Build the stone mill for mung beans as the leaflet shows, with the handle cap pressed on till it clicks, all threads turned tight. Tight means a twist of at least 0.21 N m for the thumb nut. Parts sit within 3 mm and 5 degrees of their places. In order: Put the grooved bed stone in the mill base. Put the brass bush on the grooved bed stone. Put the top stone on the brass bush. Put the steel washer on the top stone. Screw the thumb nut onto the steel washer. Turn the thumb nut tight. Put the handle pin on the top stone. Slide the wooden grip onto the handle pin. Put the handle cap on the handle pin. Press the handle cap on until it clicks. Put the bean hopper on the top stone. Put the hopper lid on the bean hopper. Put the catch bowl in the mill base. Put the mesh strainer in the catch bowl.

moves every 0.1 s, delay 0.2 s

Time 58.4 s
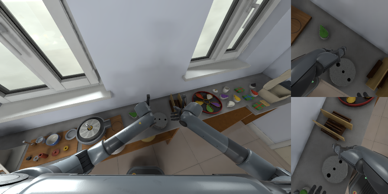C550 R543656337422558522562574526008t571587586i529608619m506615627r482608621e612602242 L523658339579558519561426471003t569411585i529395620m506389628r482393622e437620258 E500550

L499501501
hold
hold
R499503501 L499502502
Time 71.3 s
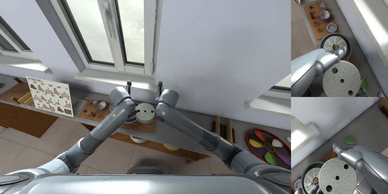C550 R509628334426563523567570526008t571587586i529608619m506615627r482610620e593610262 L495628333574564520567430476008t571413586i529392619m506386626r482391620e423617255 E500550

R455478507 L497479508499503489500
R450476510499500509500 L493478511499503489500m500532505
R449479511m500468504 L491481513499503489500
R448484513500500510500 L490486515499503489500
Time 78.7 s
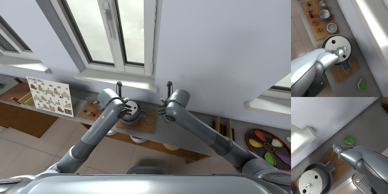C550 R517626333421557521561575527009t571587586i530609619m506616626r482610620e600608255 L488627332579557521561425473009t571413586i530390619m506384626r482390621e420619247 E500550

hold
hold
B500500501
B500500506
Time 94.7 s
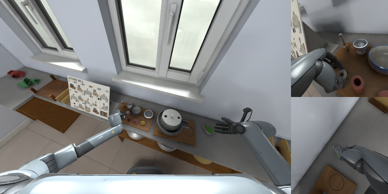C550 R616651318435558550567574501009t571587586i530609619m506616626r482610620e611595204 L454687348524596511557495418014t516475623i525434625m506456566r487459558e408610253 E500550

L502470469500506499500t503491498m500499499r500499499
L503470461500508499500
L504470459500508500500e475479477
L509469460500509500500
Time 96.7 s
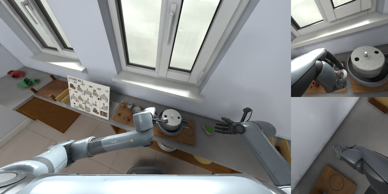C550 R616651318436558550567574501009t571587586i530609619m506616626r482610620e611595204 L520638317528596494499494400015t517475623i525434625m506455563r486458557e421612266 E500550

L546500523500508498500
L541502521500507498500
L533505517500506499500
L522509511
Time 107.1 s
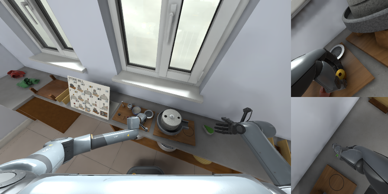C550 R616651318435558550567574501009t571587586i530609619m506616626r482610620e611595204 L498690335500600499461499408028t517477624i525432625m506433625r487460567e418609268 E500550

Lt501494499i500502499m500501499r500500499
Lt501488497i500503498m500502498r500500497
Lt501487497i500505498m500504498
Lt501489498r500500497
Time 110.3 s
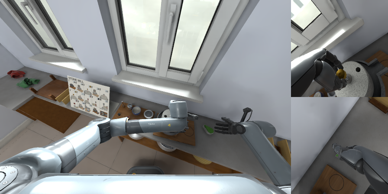C550 R616651318435558550567574501009t571587586i530609619m506616626r482610620e611595204 L550641330499600499474498403025t517475624i525433625m506434625r486457556e455603287 E500550

hold
hold
L499501500
L499503501501500499500
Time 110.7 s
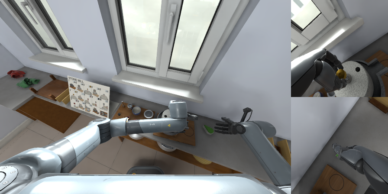C550 R616651318435558550567574501009t571587586i530609619m506616626r482610620e611595204 L550641330499600499474499403025t517475624i525433625m506434625r486457556e455603287 E500550

L499504501
L500504500
L500505500
L500505500501500499500
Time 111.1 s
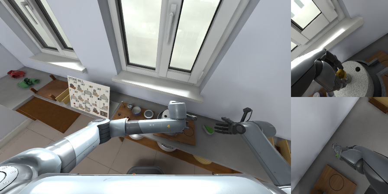C550 R616651318435558550567574501009t571587586i530609619m506616626r482610620e611595204 L550642330500600500474500403025t517475624i525433625m506434625r486457556e455603287 E500550

L500505500
L500504500500500500500
L500504500
L499506500
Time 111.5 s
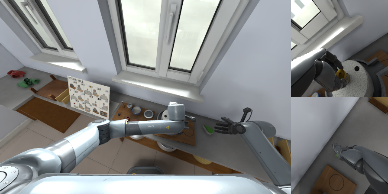C550 R616651318435558550567574501009t571587586i530609619m506616626r482610620e611595204 L550645330501600500474501403025t517475624i525433625m506434624r486457556e454604286 E500550

L499499500
hold
hold
L500500500
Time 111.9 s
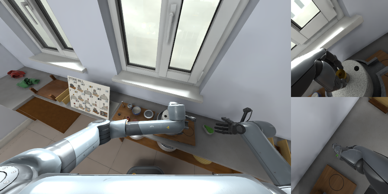C550 R616651318435558550567574501009t571587586i530609619m506616626r482610620e611595204 L550644330501600500474500403025t517475624i525433625m506434625r486457556e454604286 E500550

hold
hold
L500498500
L499496500
L499495500
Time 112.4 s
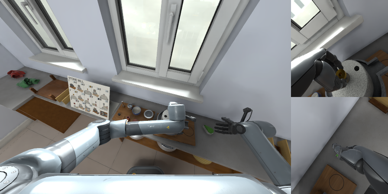C550 R616651318435558550567574501009t571587586i530609619m506616626r482610620e611595204 L550645330501600500474500403025t517475624i525433625m506434625r486457556e455604286 E500550

L500495499
L500496499
L500497500
hold
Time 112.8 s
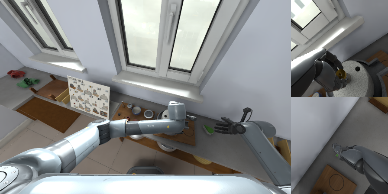C550 R616651318435558550567574501009t571587586i530609619m506616626r482610620e611595204 L550643330501600500474500403025t517475624i525433625m506434625r486457556e454604286 E500550

hold
hold
L500501500
L499502500499500499500
L499503500499500498500
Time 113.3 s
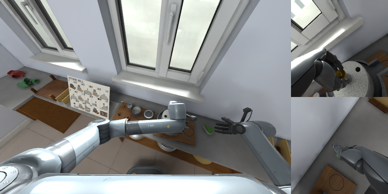C550 R616651318435558550567574501009t571587586i530609619m506616626r482610620e611595204 L550642330501600500474500403025t517475624i525433625m506434625r486457556e454604286 E500550

L499504500499500498500
L499505500
L500505500
L500504500
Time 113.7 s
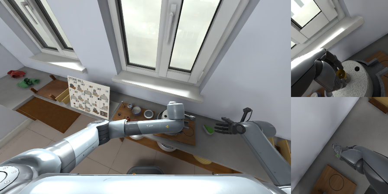C550 R616651318435558550567574501009t571587586i530609619m506616626r482610620e611595204 L550644330503600499474499403025t517475624i525433625m506434625r486457556e454604286 E500550

L500504500
L500505500
L500504500
L500504500
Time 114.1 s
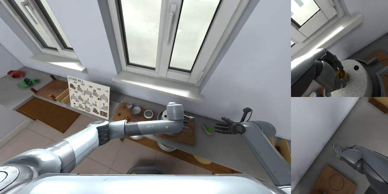C550 R616651318435558550567574501009t571587586i530609619m506616626r482610620e611595204 L549646330503600499474499403025t517475624i525433625m506434625r486457556e453605285 E500550

L500504500
hold
hold
L501501501t501492498i500505499
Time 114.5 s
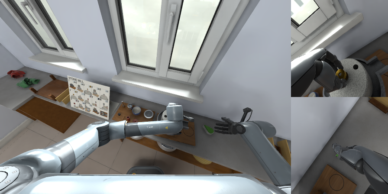C550 R616651318435558550567574501009t571587586i530609619m506616626r482610620e611595204 L550648330503600499474499403025t516475624i525433625m506434625r486457556e454605285 E500550

L501501502t500497500i500502500m500501500
L501501503t500501500i500499500m500499500
L501502504i500498500m500498500
L501502505t500501500i500497500m500497500
L501501505t501500500i500497500m500497500
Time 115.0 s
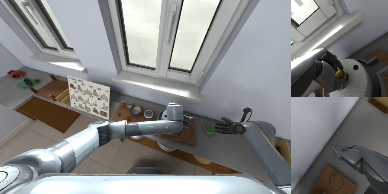C550 R616651318435558550567574501009t571587586i530609619m506616626r482610620e611595204 L550648331503600499474499403028t516478624i525433625m506434625r486457556e454605285 E500550

L501501505t501502500i501494500m500493500r500501502
L501501505t502507499i501489500m500488500r500501505
L501501505t502509499i501488500m500488500r500503506
L500501505t502507499r500502506
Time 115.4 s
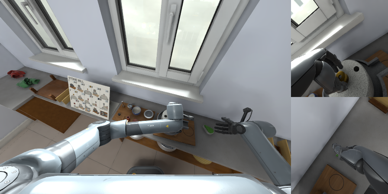C550 R616651318435558550567574501009t571587586i530609619m506616626r482610620e611595204 L551648333503600498474499403040t516485624i526428625m506428625r487458557e455605286 E500550

L494501509t501505500r500501505
L489500514t499500500r500500504
L493500518t499497500
L500500520t499494500e504492508
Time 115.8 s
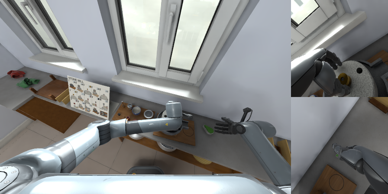C550 R616651318435558550567574501009t571587586i530609619m506616626r482610620e611595204 L549649336503600499474499403061t518495623i527418625m506418625r487460565e454604286 E500550

L510500517t501491501
L518500511t503490501
L522499500t506490501
L521499490t506495500
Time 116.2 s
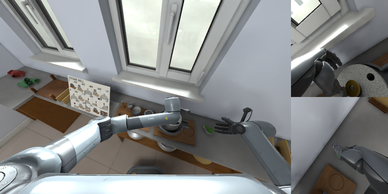C550 R617651318436558550567574501009t571587586i530609619m506616626r482610620e612595204 L550649343503600499474499404059t513493623i527418625m506418625r487460566e456602288 E500550

L515500482t506500500
R500499498 L506500478t505505501
R499499499 L494501480t502508501
L485501486t499509500
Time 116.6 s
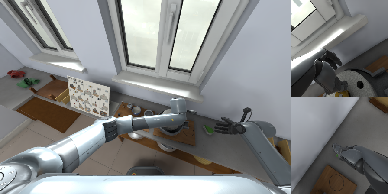C550 R616651317435558550567574501009t571587586i530609619m506616626r482610620e610595204 L556649339503600499474499404047t519481623i527418625m506418625r487460566e461601288 E500550

L482500495t497507500
L481501503t495505500
R499500501 L483501512e486497504
L490500518t495498499
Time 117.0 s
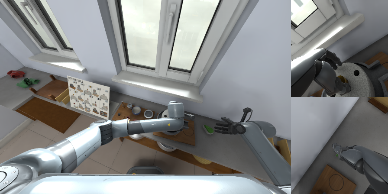C550 R616651318435558550567574501009t571587586i530609619m506616626r482610620e611595204 L551649335503600499474500403058t521492624i527418625m506418625r487460566e457604286 E500550

L500500520t497495499
R501500500 L510500518t498492500
L518499510t501491500
L523499501t505491501
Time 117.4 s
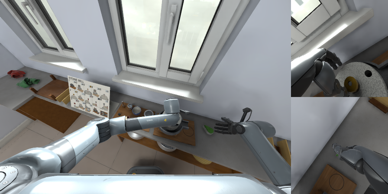C550 R616651318436558550567574501009t571587586i530609619m506616626r482610620e611595204 L548650342503600499474499403062t513496623i527418625m506418625r487460566e455603288 E500550

R501501500 L521499491t507494501
R502500499 L517499482t509499501
L507500478t508506501
R500499498 L497501478t505510501
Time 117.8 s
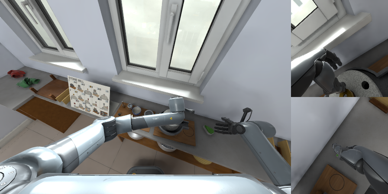C550 R616651317435558550567574501009t571587586i530609619m506616626r482610620e611595203 L555649342503600499474499404046t514480623i527418625m506418625r487460566e461601288 E500550

R498499499 L485501485t501512501
L480500494t499509500e480505500
L481501504t497506500e482501503
R499500502 L485501512t496503499
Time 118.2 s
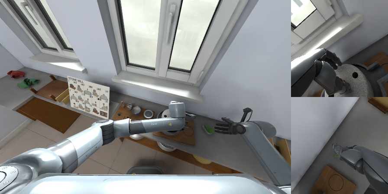C550 R616651318435558550567574501009t571587586i530609619m506616626r482610620e611595204 L553649335503600499474500403055t522489624i527418625m506418625r487460566e458604286 E500550

L493500517t496499500
L501500519t497495500
R501500499 L510499517t498492500
R501501500 L518499512t501489500
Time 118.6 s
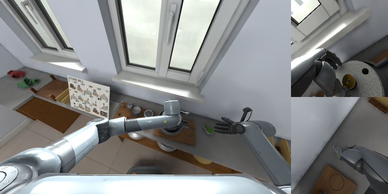C550 R616651318435558550567574501009t571587586i530609619m506616626r482610620e611595204 L548649340503600499474499403065t516499623i527418625m506418625r487460566e453603287 E500550

L523499502t505488501
L523499492t508491501
R502500498 L519499482500500499500t512495501
L510500477t511503501
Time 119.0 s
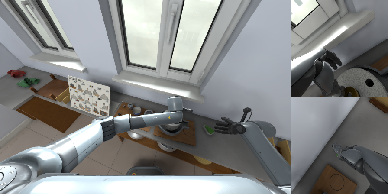C550 R617651317436558550567574501009t571587586i530609619m506616626r482610620e611595203 L553649343502600499473499404052t508486622i527418625m506418625r487460566e460601288 E500550

R500499498 L497501478t506508501
L486501484t502510501e484506497
R498499502 L481500495t497505500
R499500502 L481500504t495503500
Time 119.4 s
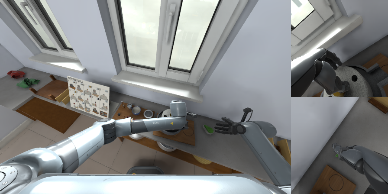C550 R616651318435558550567574501009t571587586i530609619m506616626r482610620e610595204 L555649336503600499473500404051t522485624i527418625m506418625r487460566e460603287 E500550

R500501501 L485500513t494500500
L491500519t494497500
R499500501 L500500520t496493500
L509500519t499491500
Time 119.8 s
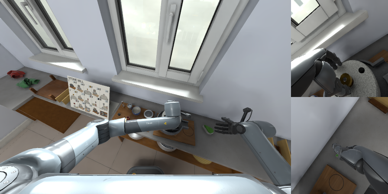C550 R616651318435558550567574501009t571587586i530609619m506616626r482610620e611595205 L548649337503600499474499404062t518496624i527418625m506418625r487460566e453604287 E500550

R501500501 L518500512t502490500
L523499502t504490500
L522499491t507493500
R501500497 L518500482t508499501
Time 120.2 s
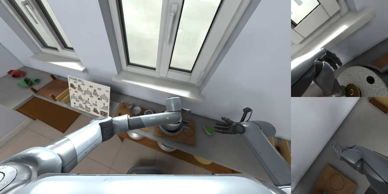C550 R617651318436558550567574501009t571587586i530609619m506616626r482610620e611595204 L552650343502600499473499404054t510488623i527418625m506418625r487460566e458601288 E500550

R501500497 L507500478t507506501e501503496
L496500479t505511501e491505497
R498499501 L486501486t501512501
L481501493t499511500
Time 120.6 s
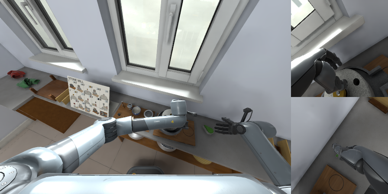C550 R616651317435558550567574501009t571587586i530609619m506616626r482610620e610595204 L556649337503600499473500404045t520479623i527418625m506418625r487460566e461602287 E500550

L482500497t496508500
R499500501 L485500498t495504500
L492500498t496500500
Lt498497500
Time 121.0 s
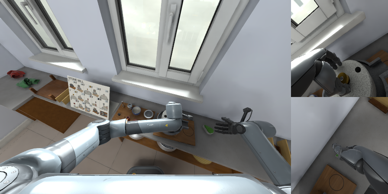C550 R616651318435558550567574501009t571587586i530609619m506616626r482610620e611595204 L549649334503600499474500404058t519492624i527418625m506418625r487460566e454604286 E500550

R501500499 L501500500t499496500
Lt500497500
hold
hold
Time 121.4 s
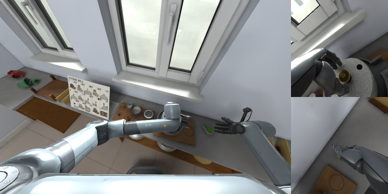C550 R616651318435558550567574501009t571587586i530609619m506616626r482610620e611595204 L548650333503600499474499404056t517490624i527418625m506418625r487460566e452605286 E500550

L502499502
L503499506
L499499512
L496499518
L499500521t500495500
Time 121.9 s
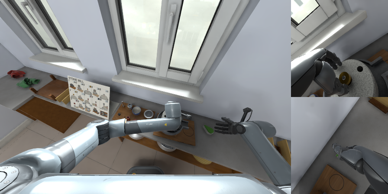C550 R617651318435558550567574501009t571587586i530609619m506616626r482610620e611595204 L549649335503600498473499404058t517492624i527418625m506418625r487460566e453604286 E500550

L506500520t501491500
L515500513t504489501
L521500504t505490501
L521499493t507494501
